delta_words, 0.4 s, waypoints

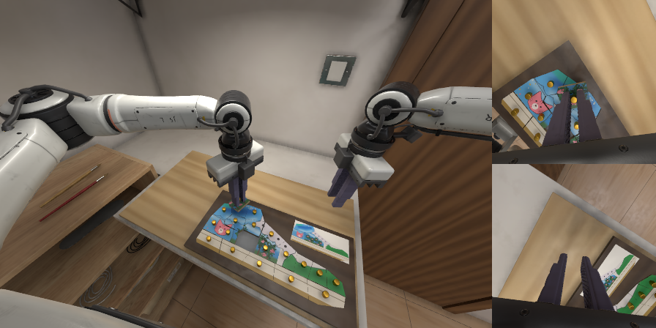R 245 367 272, 0 100 0, -3 0 -100, 24. L -21 385 283, 0 100 1, 76 -1 65, 11. Base. Camera 462, 0 67 75, 100 0 0

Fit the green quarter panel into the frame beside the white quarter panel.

R down 1 ccw 1 L right 15 near 56 tipnear 1 cw 41 close 11 B500500500
